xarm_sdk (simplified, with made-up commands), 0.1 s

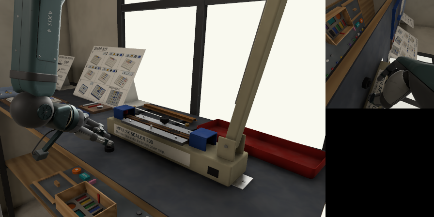R 161 -435 37, -36 -72 -59, 89 -45 0, 22, tips 15 21 124, 15 73 125, 6 44 74. Base. Camera -354 -82 310, 63 -72 -28, -75 -67 3
arm.set_servo_cartesian([161.0, -435.4, 36.8, -180.0, 54.2, 63.4])
arm.set_gripper_position(196)
arm.move_thumb(15.4, 21.1, 124.0)
arm.move_index(15.1, 72.9, 124.9)
arm.move_middle(6.1, 43.5, 74.4)
base.move(0.0, 0.0, 0.0)

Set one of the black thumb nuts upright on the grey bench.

arm.set_servo_cartesian([160.8, -434.5, 25.7, -179.9, 54.2, 63.3])
arm.set_gripper_position(200)
arm.move_thumb(15.5, 20.7, 124.0)
arm.move_index(15.0, 73.2, 124.9)
arm.move_middle(6.0, 43.5, 74.6)
